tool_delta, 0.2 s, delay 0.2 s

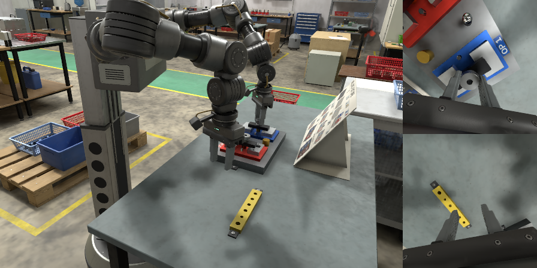R 67 420 695, 0 100 0, -67 0 74, 46. L 262 478 1136, 0 100 0, -21 0 98, 35. Base. Camera 1422, 1 44 90, 100 -3 0

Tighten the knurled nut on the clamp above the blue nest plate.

R500500500 L499501499500500498513 B500500500
